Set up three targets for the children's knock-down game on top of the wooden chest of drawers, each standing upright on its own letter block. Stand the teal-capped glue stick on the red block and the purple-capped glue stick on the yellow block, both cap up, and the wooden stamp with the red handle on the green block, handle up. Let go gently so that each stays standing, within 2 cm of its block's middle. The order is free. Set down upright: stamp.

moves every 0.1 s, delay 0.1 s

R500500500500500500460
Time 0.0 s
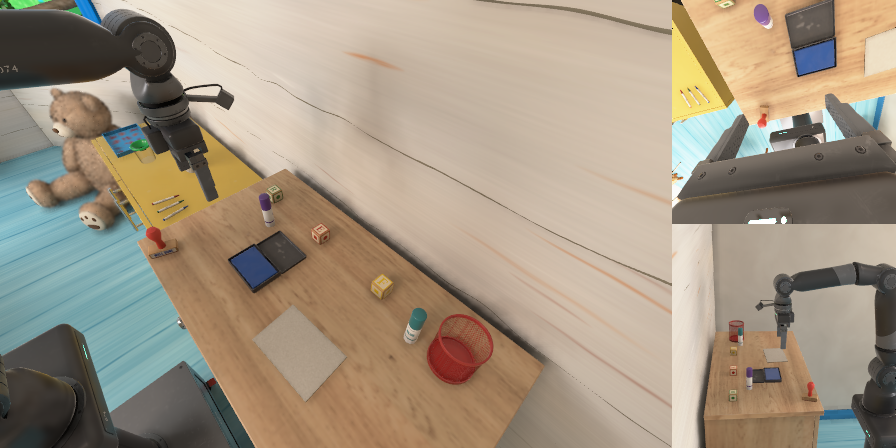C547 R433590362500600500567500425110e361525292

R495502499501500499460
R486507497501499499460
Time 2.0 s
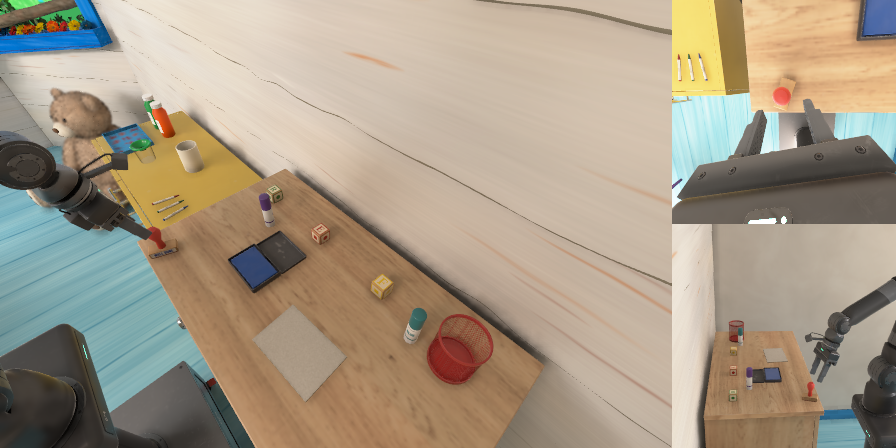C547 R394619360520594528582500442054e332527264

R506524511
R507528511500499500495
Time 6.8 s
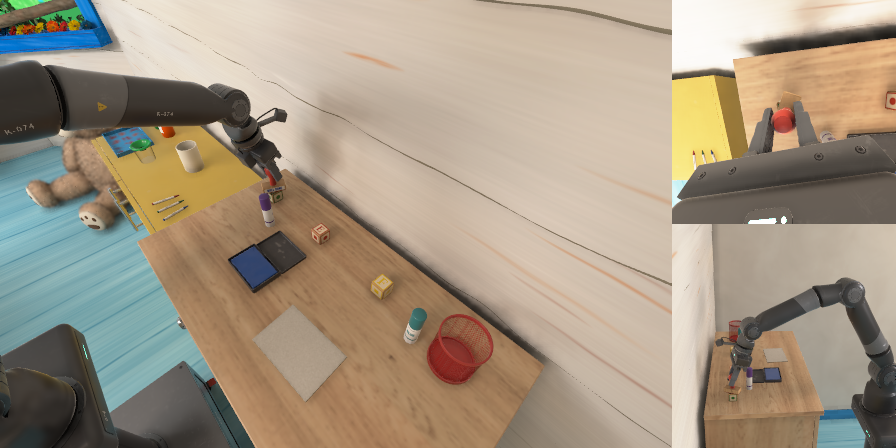C547 R457623411522594526577500436029e386539319

R500502500500500500516
hold
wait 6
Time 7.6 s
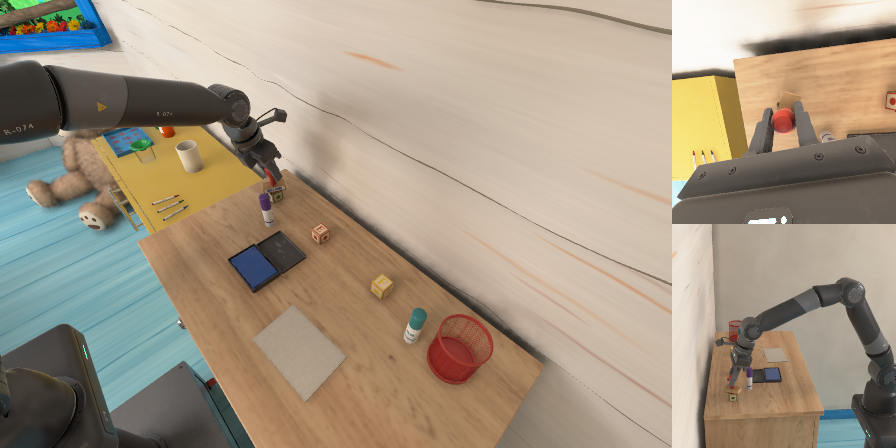C547 R457623411522594526577500436029e386539319

hold
hold
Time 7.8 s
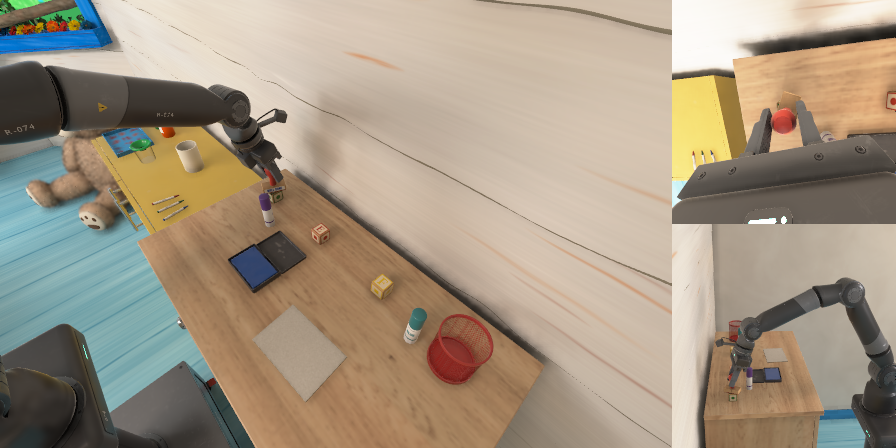C547 R457624411522594526577500436044e386539319

R499499500
hold
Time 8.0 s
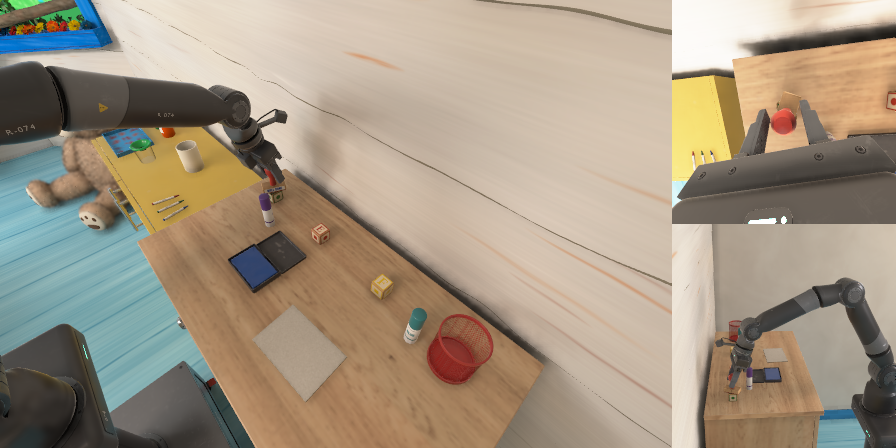C547 R457624411522594526577500436045e386539319

R497496497500500500509
R494489492
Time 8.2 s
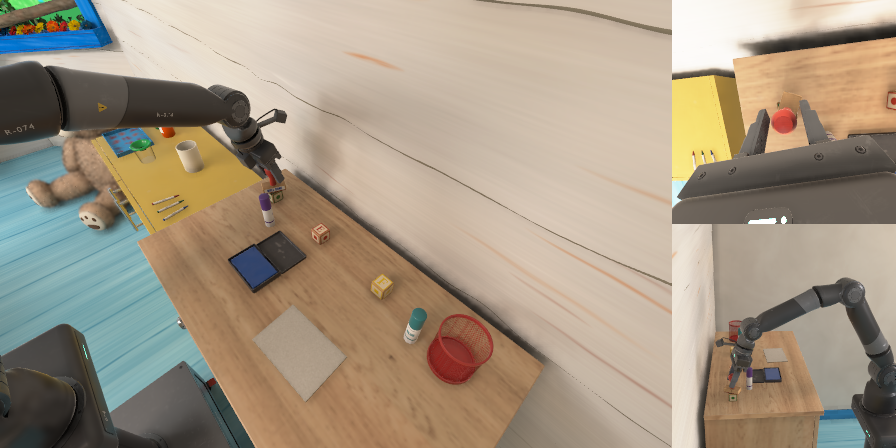C547 R457623411522594526577500436045e385538319

R489480485
R484473478
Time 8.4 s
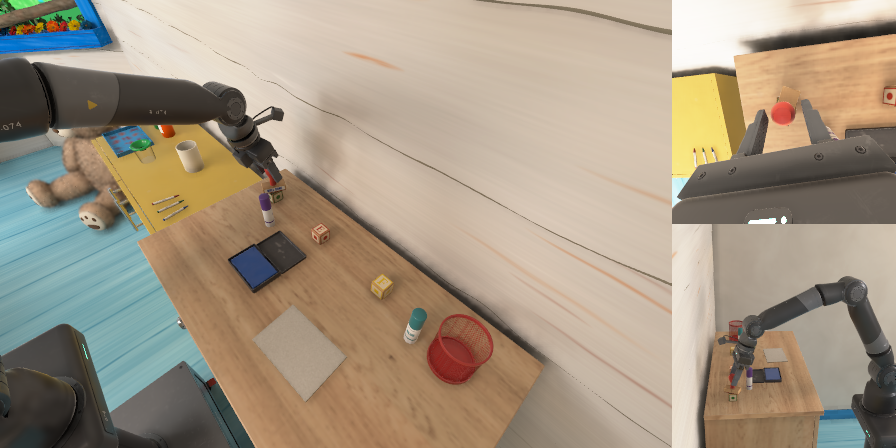C547 R454619408522594526577500436054e383536316

R484471470500502500500
R489476462500506500500
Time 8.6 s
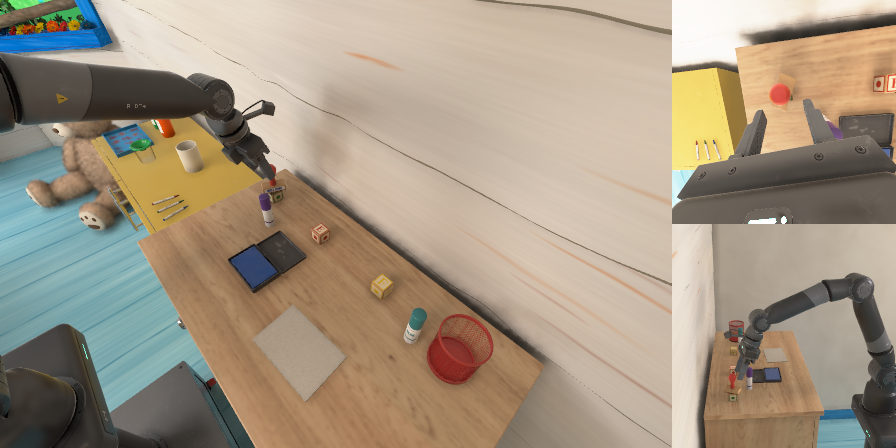C547 R451613401522594526576500435054e377532310

R496485458500510500500
R501494457500511500500
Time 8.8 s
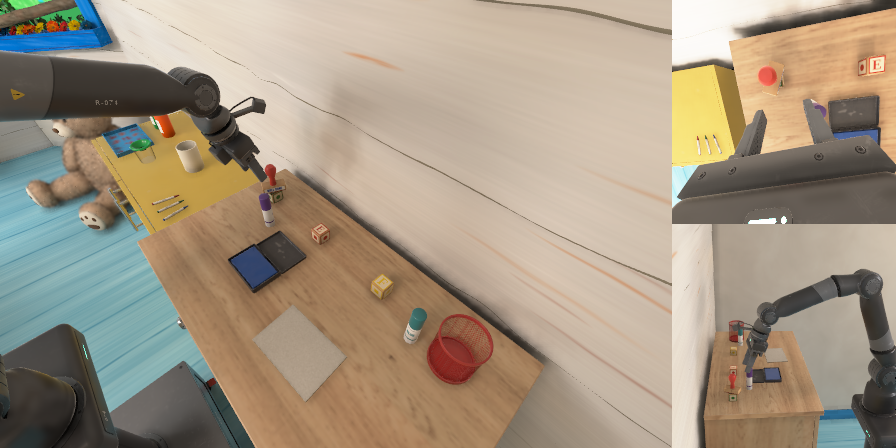C547 R449609392524594525571500430054e372529304

R506503465500510501500
R507511479499507501500
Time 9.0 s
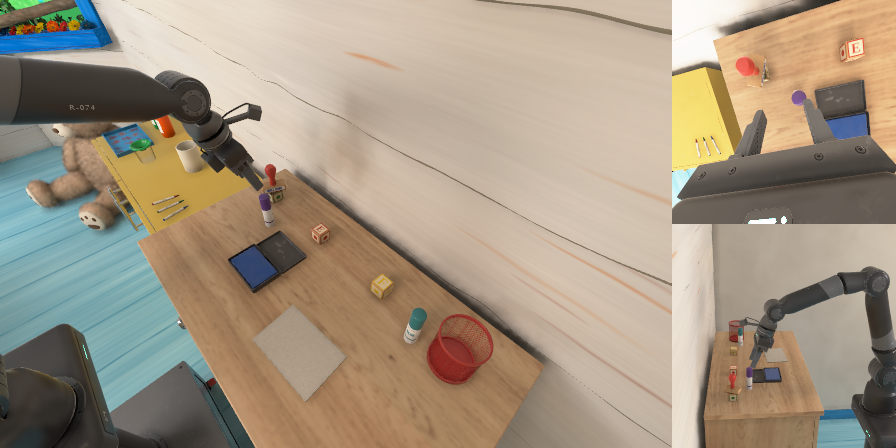C547 R451609384526594523566500425054e369528300

R505512491499504500500
R503506497
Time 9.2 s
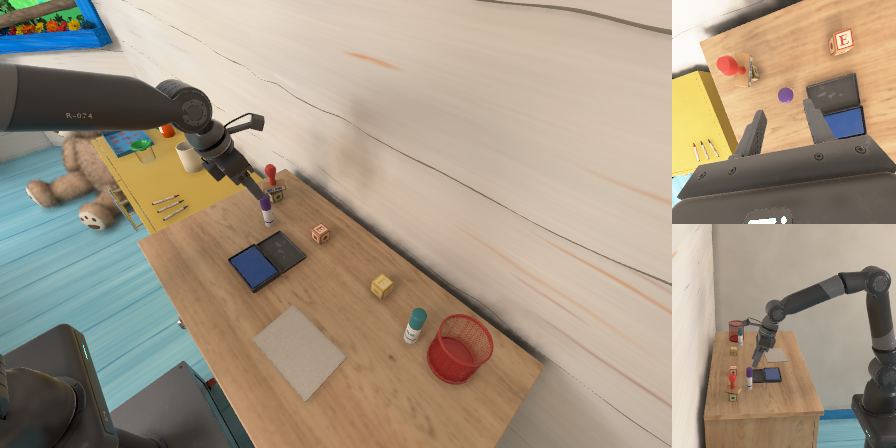C547 R452612382527594522563500423054e369528300

hold
hold
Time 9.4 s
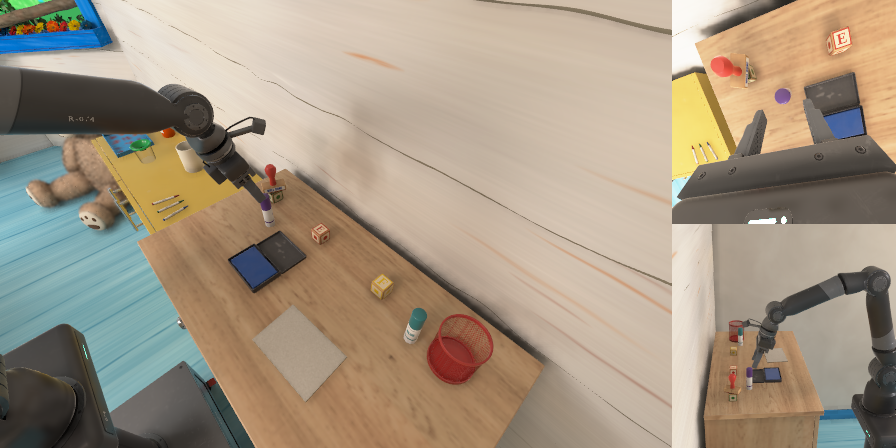C547 R452613382527594522563500422054e369528300

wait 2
R504511503
R508523506
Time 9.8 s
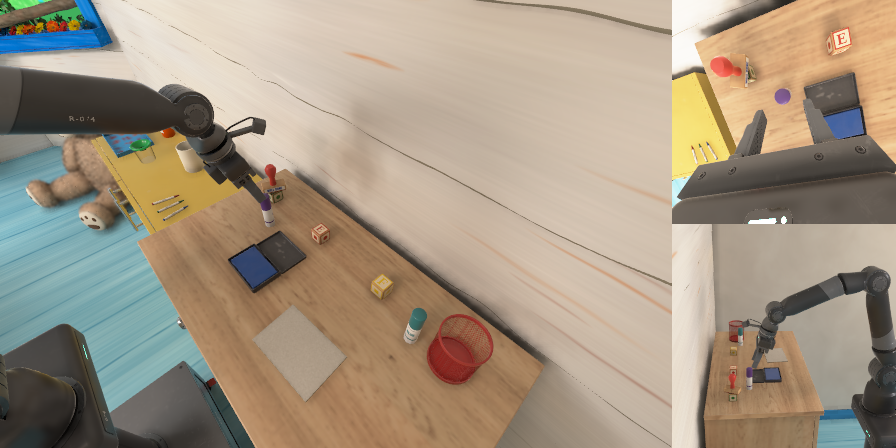C547 R453614382527594522563500422054e370528301

R510533507
R510536508500500500490
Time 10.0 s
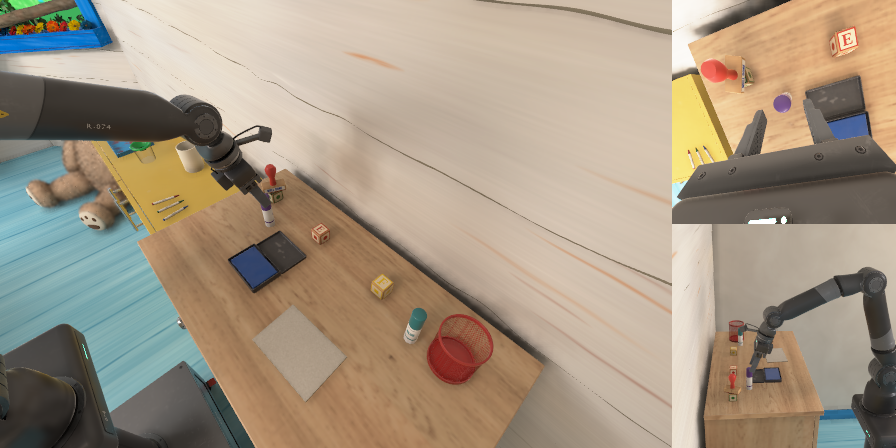C547 R455621384527594521563500422054e374530304

R508529507
R505517505500500500467
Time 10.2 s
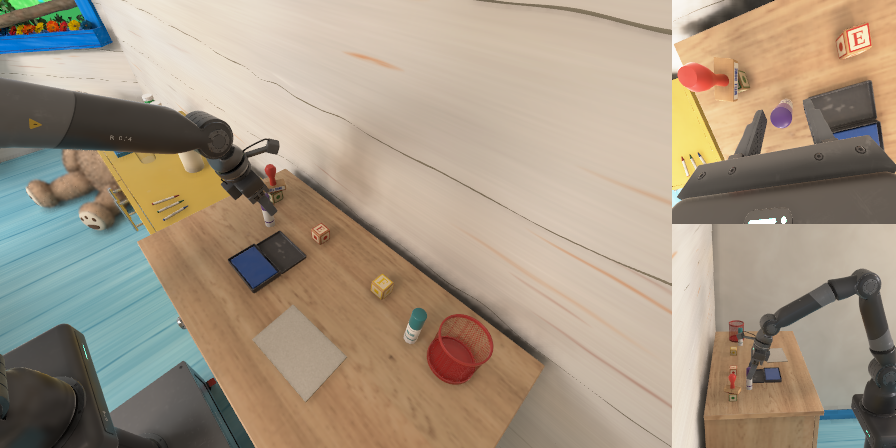C547 R457628385527594521563500422054e377532307

R502507502
R501503501
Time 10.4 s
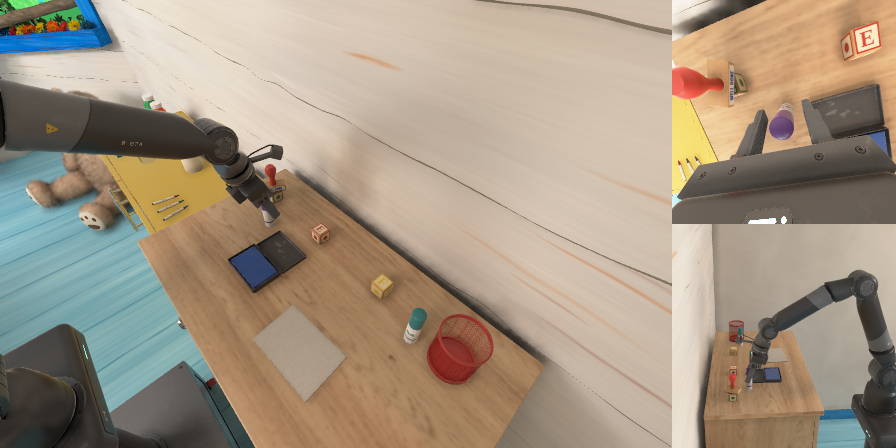C547 R457630386527594521563500422041e378532308

hold
hold
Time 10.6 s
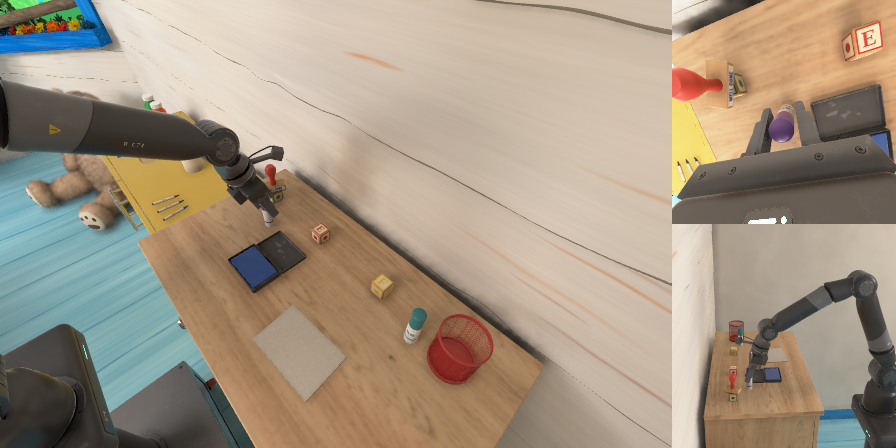C547 R458631386527594521563500422025e379532308

R500500500
hold
R500500500500500500495
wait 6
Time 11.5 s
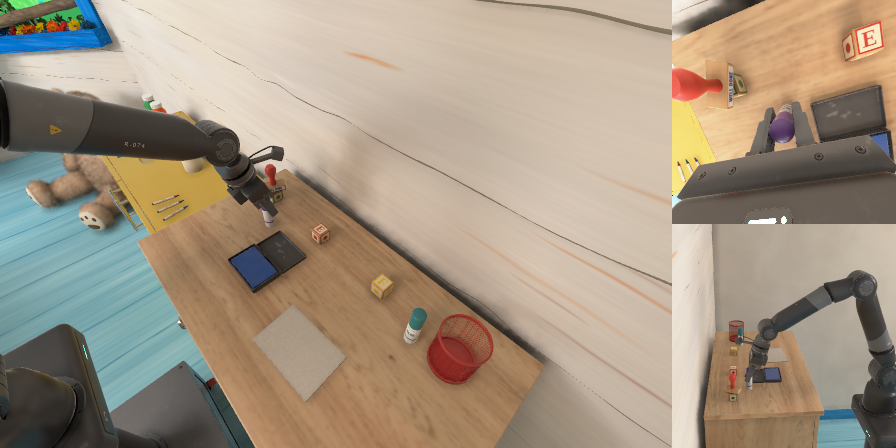C547 R458631386527594521563500422024e379532308

R500493500
R502484499
R511475493500502500500
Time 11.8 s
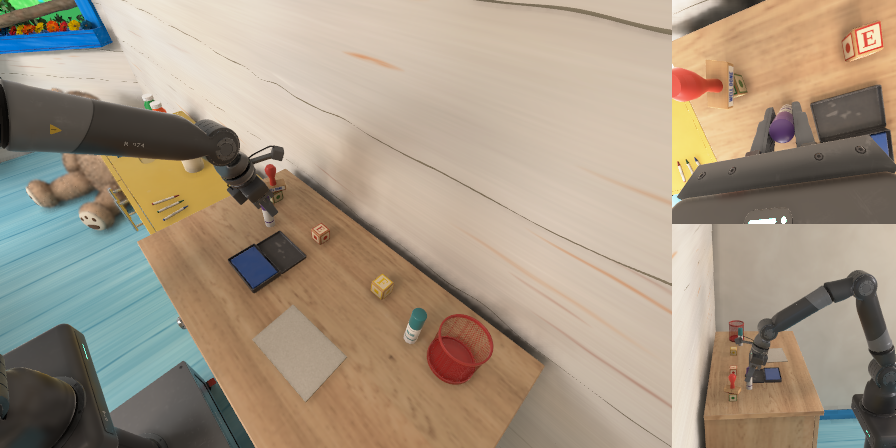C547 R458629386527594521563500422024e378532307

R521472485500504500500
R531473479501505500500
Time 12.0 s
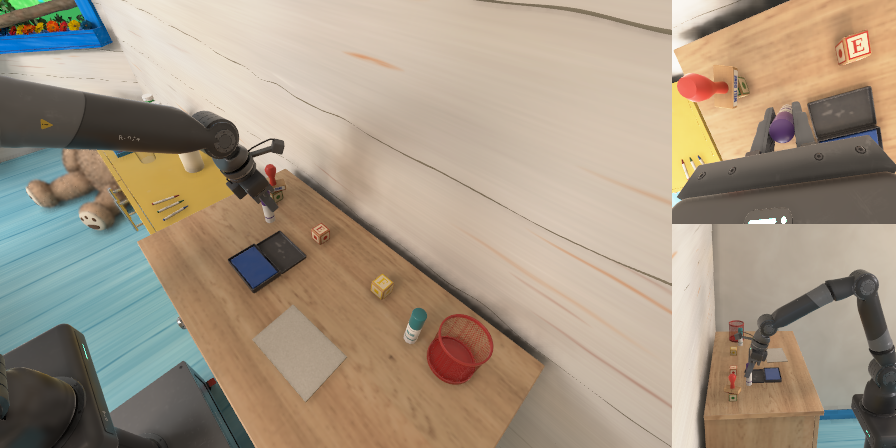C547 R461623384527594521561500421024e378531306

R537478475500506500500
R541483473500507500500
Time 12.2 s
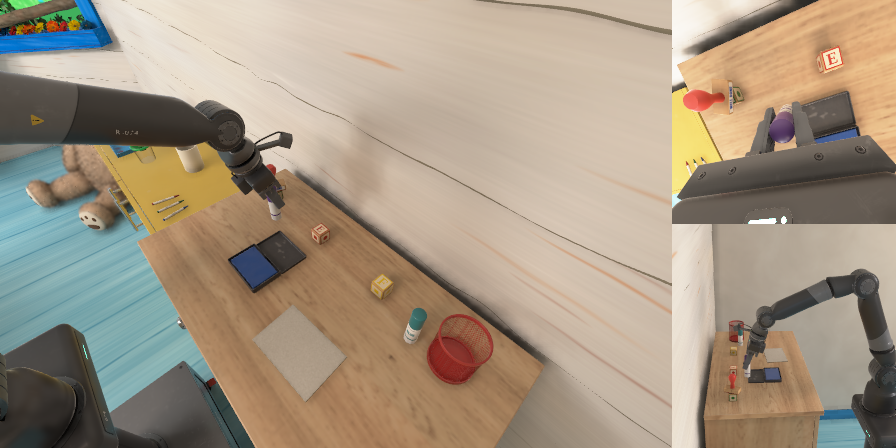C547 R468617379528594520558500419024e380532305

R541487473500508500500
R542490472500508500500
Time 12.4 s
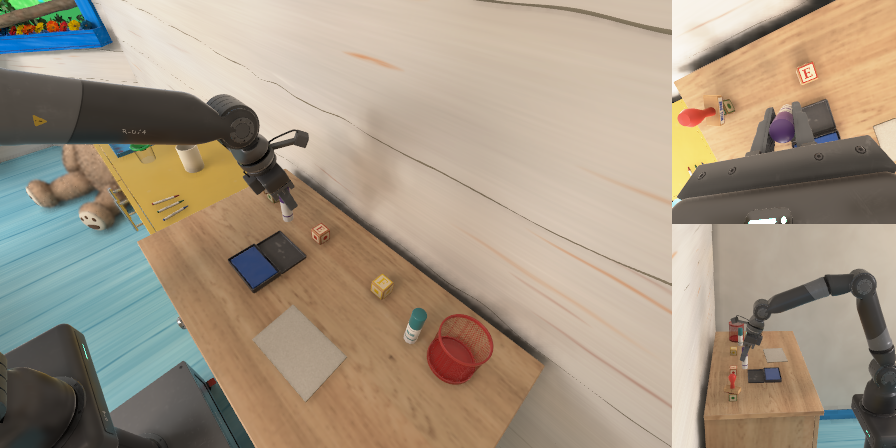C547 R479613371529594518552500415024e383533304

R542492471500508499500
R542494471500508499500
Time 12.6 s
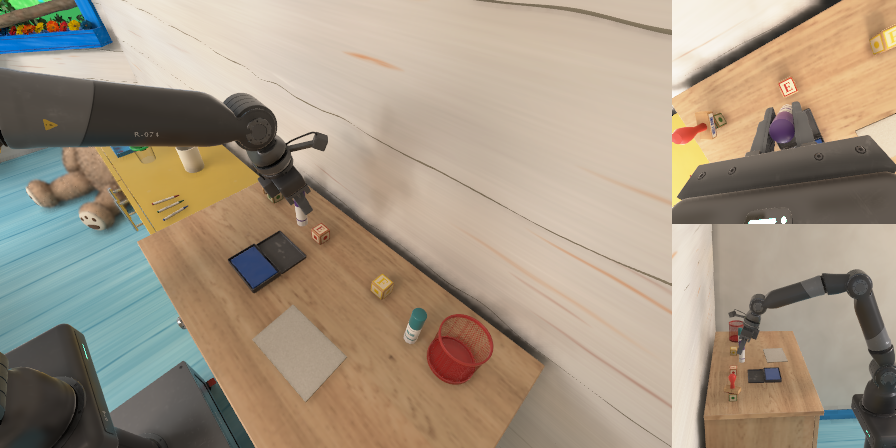C547 R486612367529594517548500413024e387534304

R543497472500508500500
R543500472500508500500
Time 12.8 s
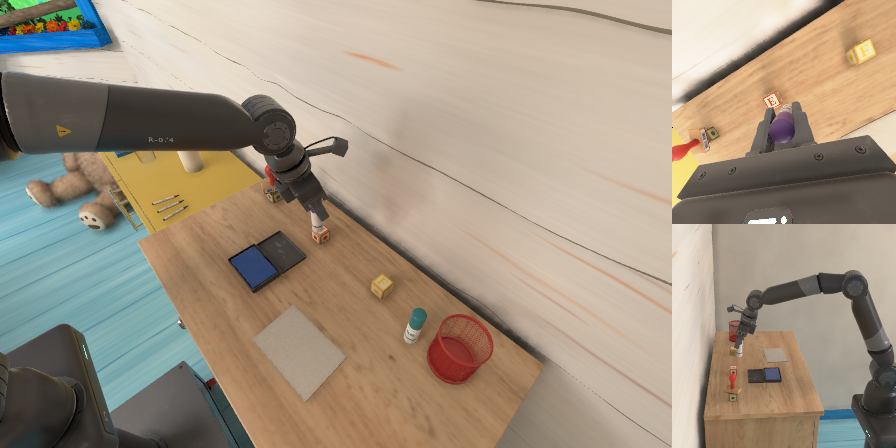C547 R495611360531594515543500410024e392536305

R542501472500508499500
R542504472500507499500
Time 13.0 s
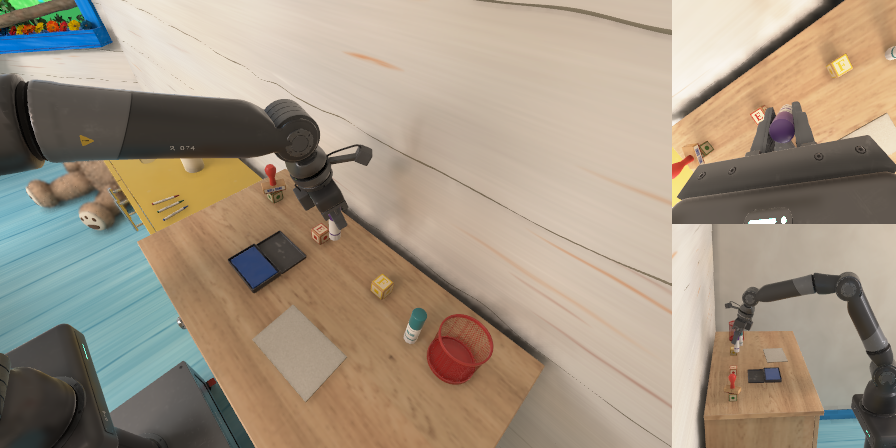C547 R504611354531594513538500407024e397539305

R540507473500506500500
R533508478500504500500
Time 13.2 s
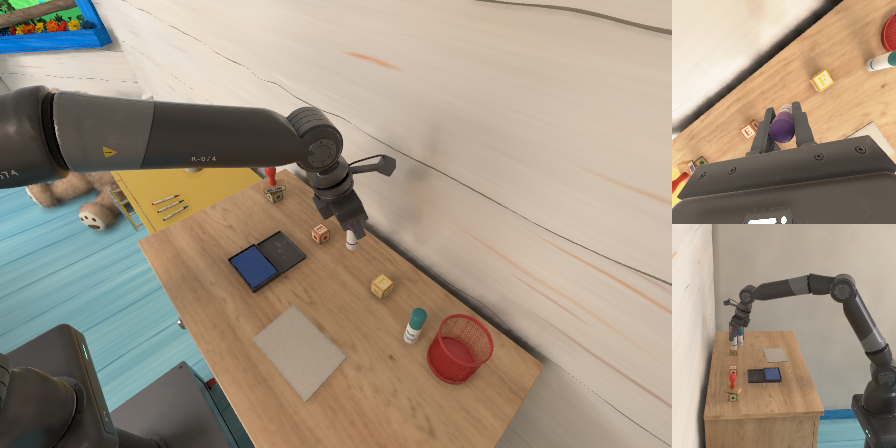C547 R513612348532594511533500406024e403543305

R523507484500503499500
R512504492
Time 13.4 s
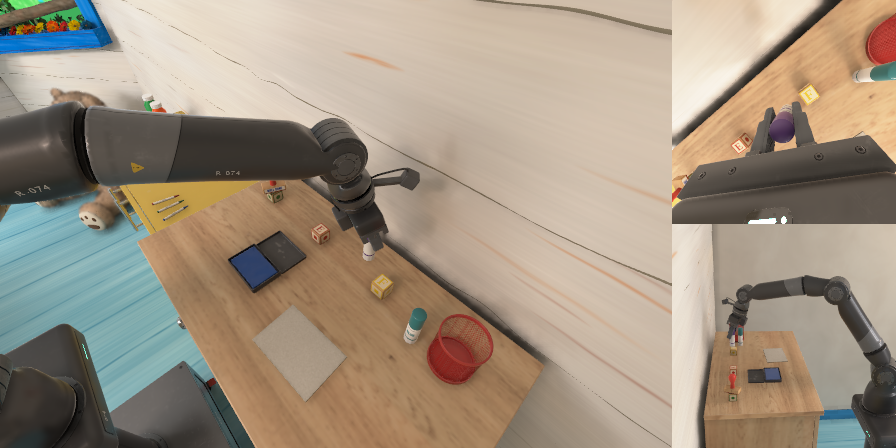C547 R520614343532594511530500405024e407545305

hold
R500500500
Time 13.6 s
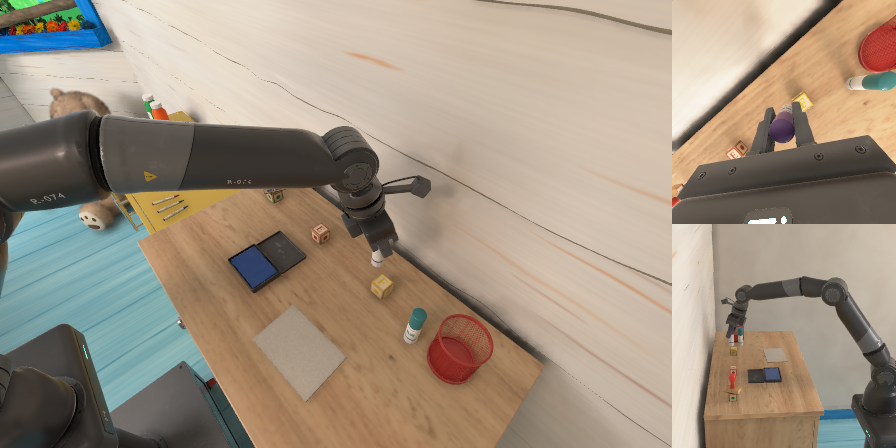C547 R522615342533594510529500404024e408546305

hold
hold
R503502491
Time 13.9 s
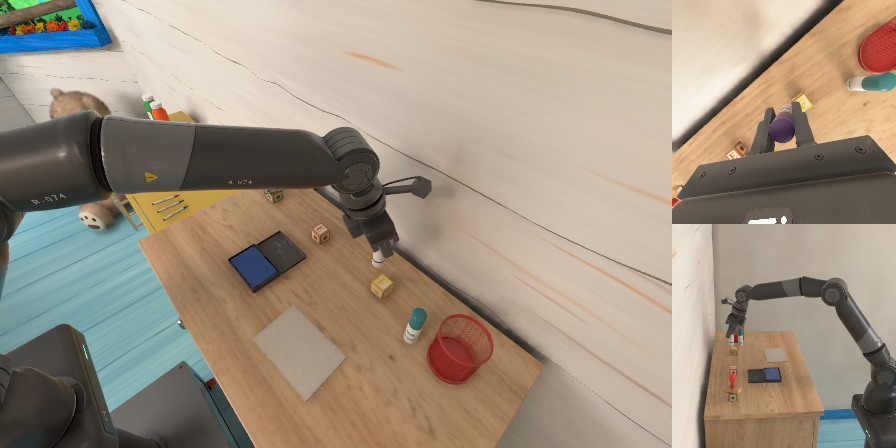C547 R522615342533594510529500404024e408546305

R506505483
R507510482
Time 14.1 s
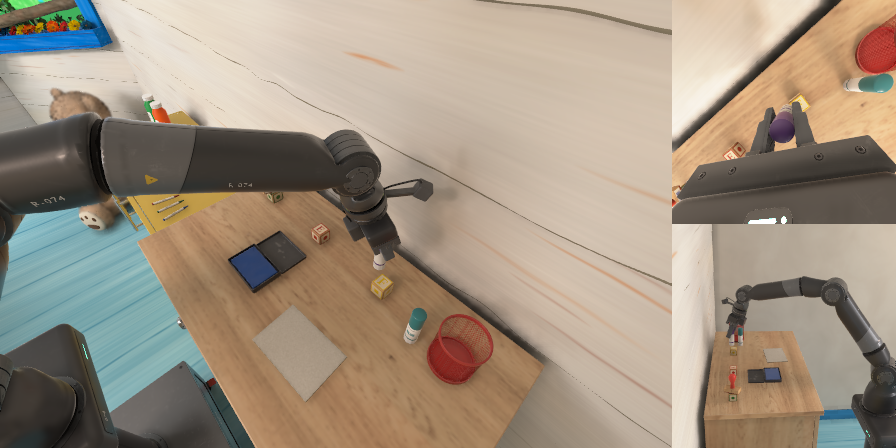C547 R523616338533594510529500404024e409546303

R505514488
R503513493
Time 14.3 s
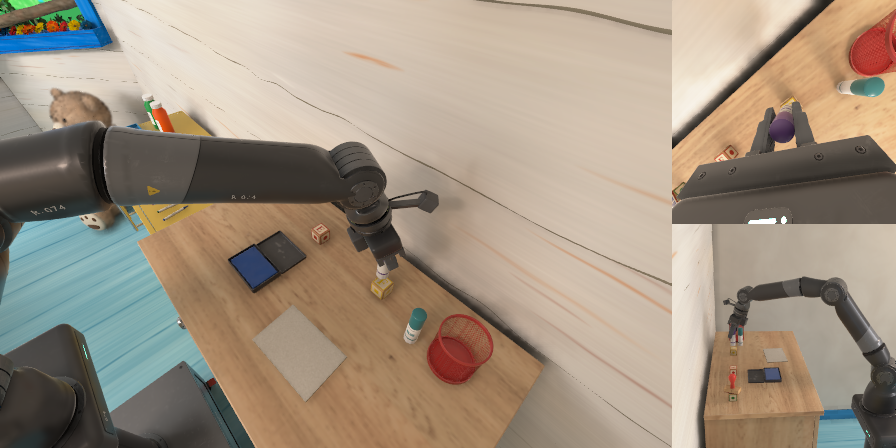C547 R525620335533594510529500404024e410546302

R500510498
R500507500
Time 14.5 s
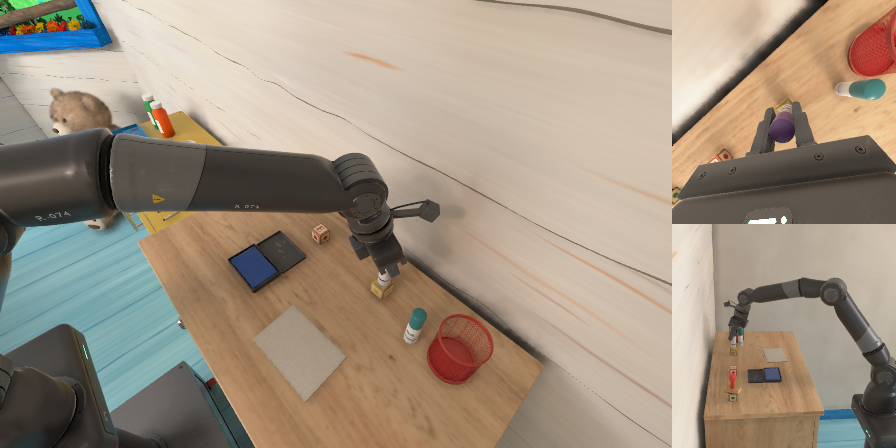C547 R524621335533594510529500404024e410547302

R500504500
R500502500
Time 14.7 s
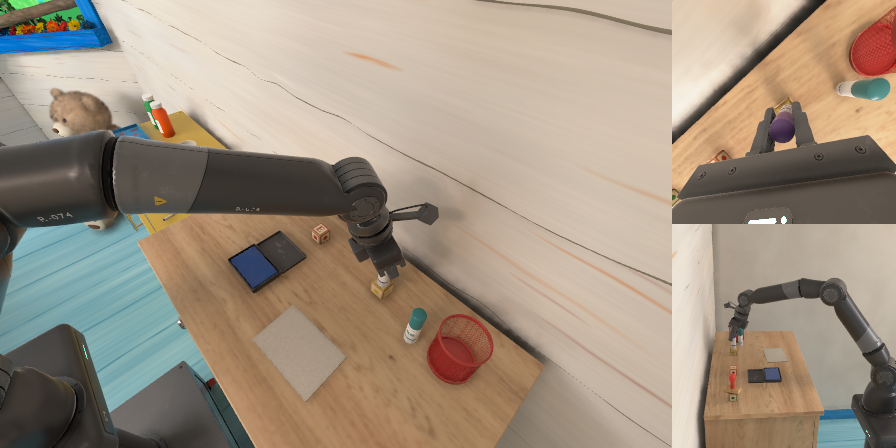C547 R524622335533594510529500404024e410547302

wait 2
R500502500500500501516
hold
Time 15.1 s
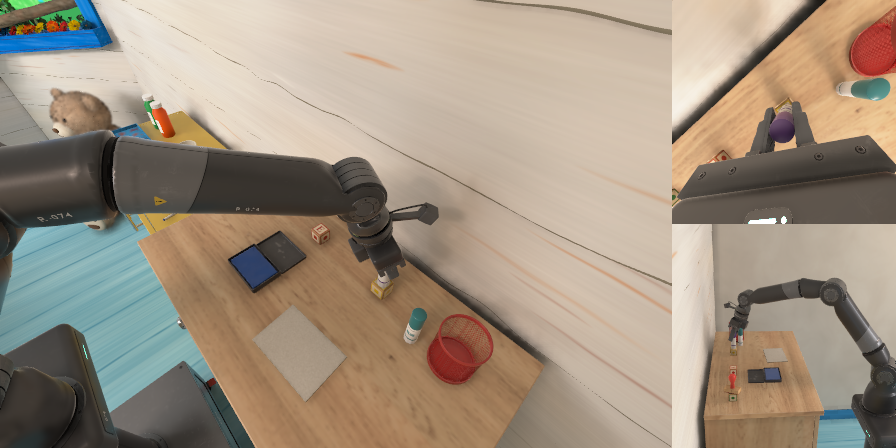C547 R525622335533594510529500404024e410547302

hold
hold
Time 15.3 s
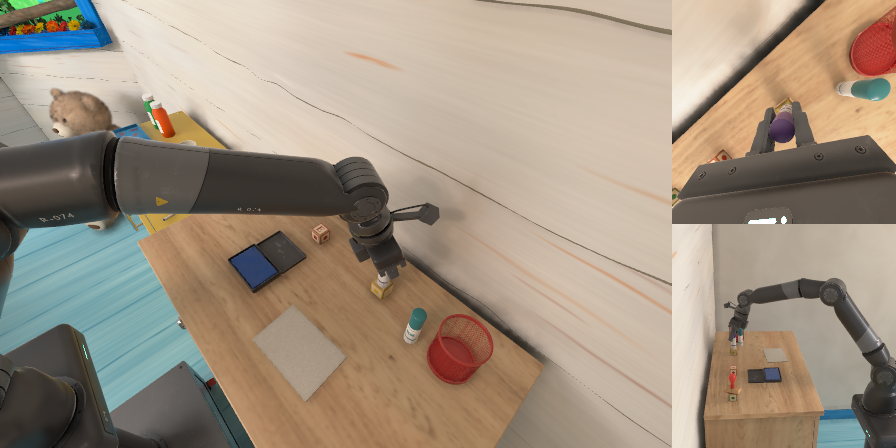C547 R525622335533594510529500404026e410547302

hold
hold
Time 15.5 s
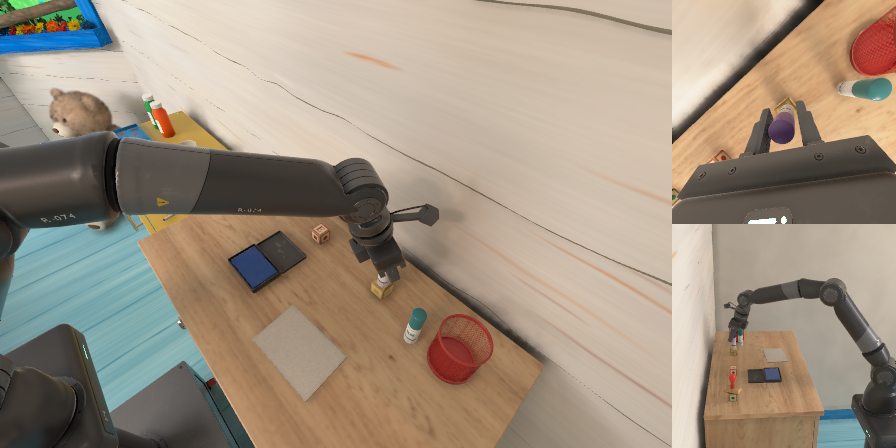C547 R525623335532594510529500404040e411547302

hold
hold
R495495499500500499514
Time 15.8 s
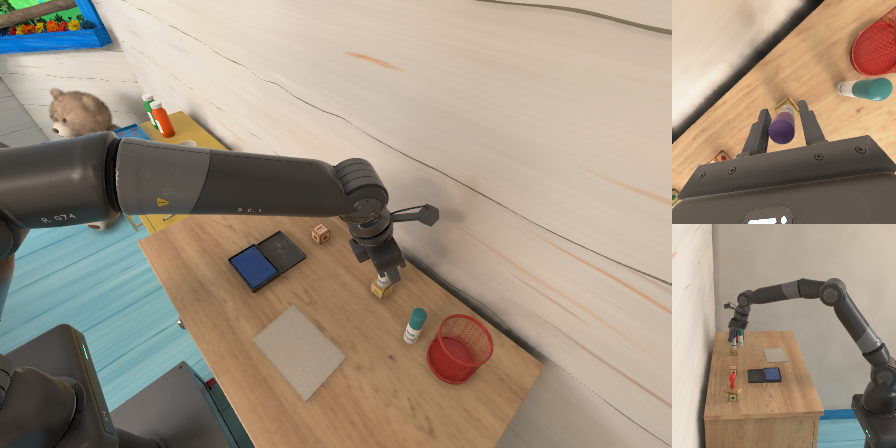C547 R525623335532594510529500404040e411547302

R487486496
R479475491500502501500
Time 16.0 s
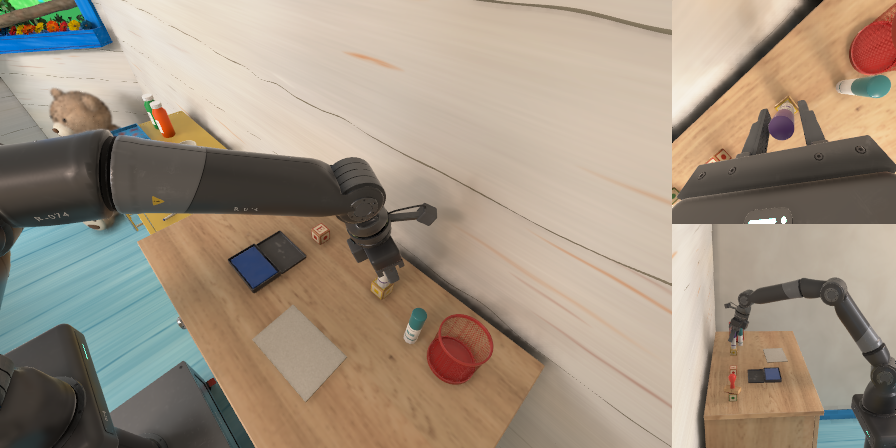C547 R522620334533594510529500404040e408545301

R472467486499505502500
R474465480499509503500
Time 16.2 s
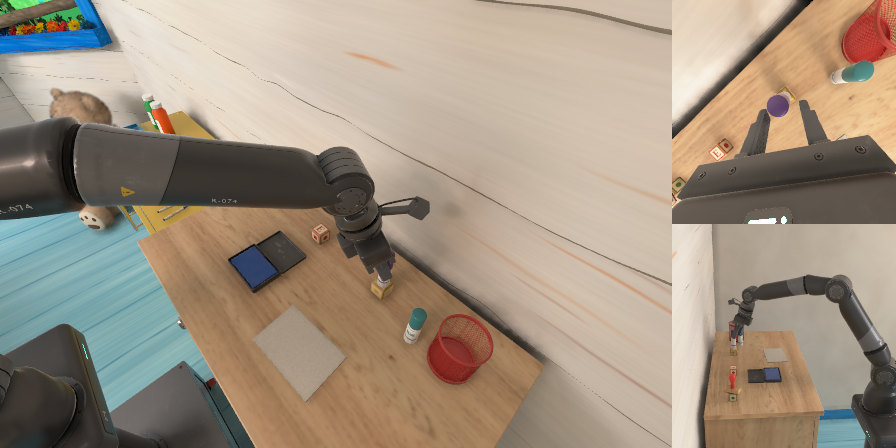C547 R516613331532594509526500403052e402540300

R484469473499513505500
R500481469499516506500
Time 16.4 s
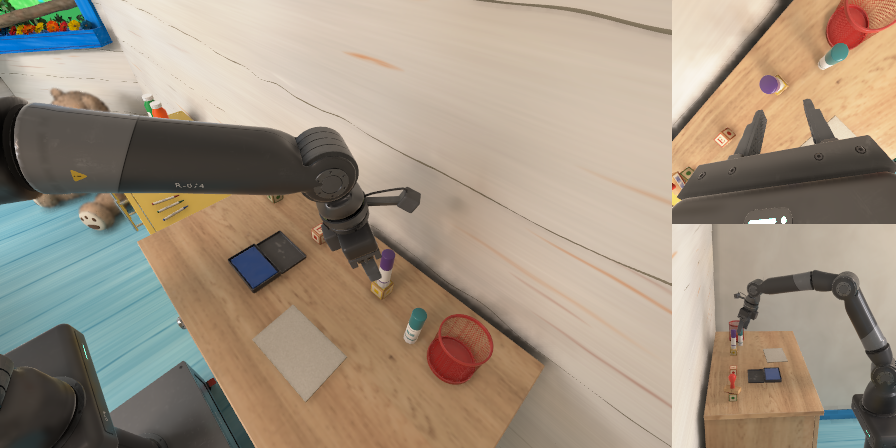C547 R512605324529596504514500401054e398538298

R514493470499517506500
R524505472499517507500
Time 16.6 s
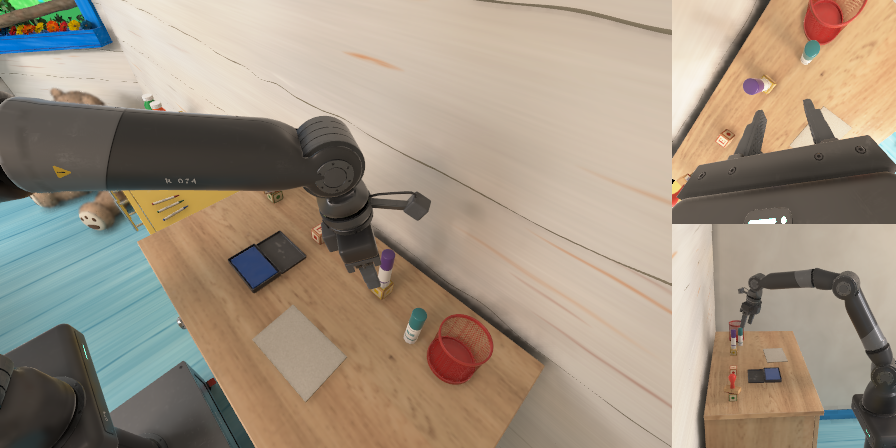C547 R515604319526597501504500400054e401540298

R530513475500517507500
R529519481501515505500
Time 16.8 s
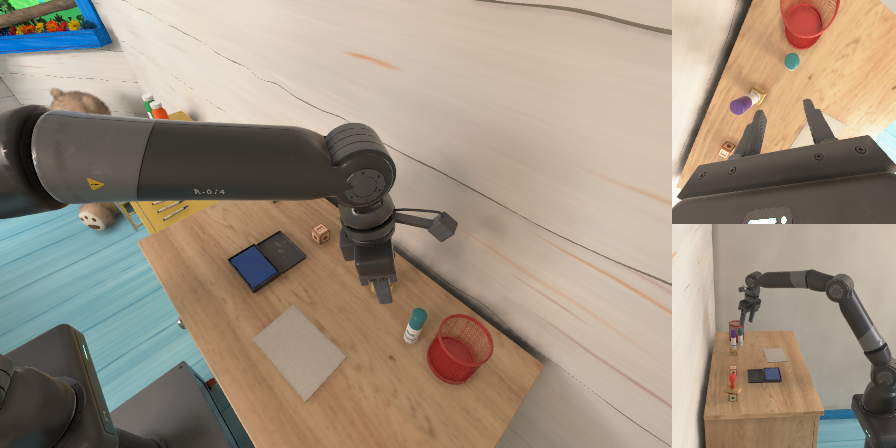C547 R521607314521598498491500400054e409545299

R524520486500511503500
R515515493500506502500
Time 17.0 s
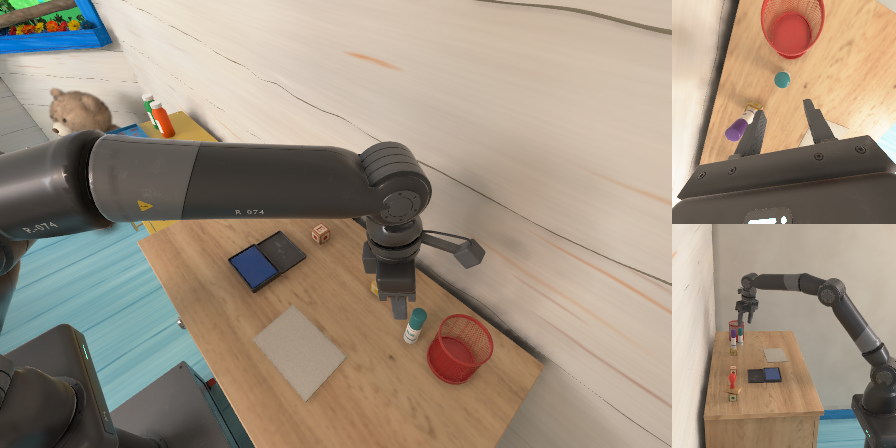C547 R527612310517598496481500402054e416551300

R506508497
R501501499
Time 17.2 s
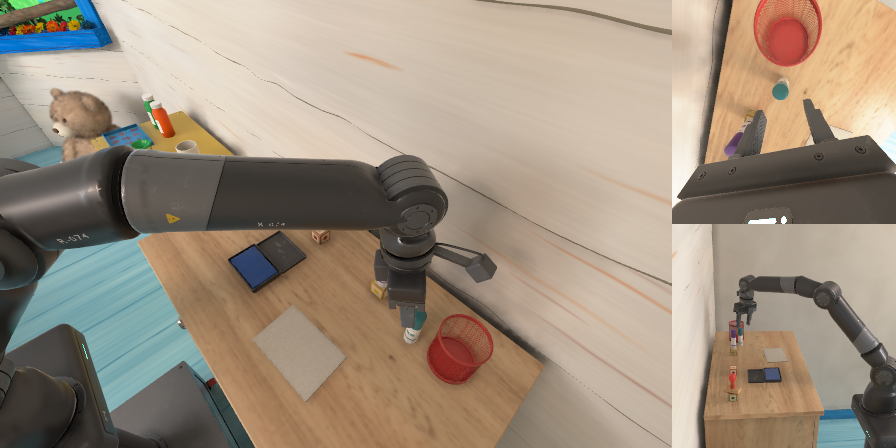C547 R528613309517599497480500402054e418553300

hold
hold
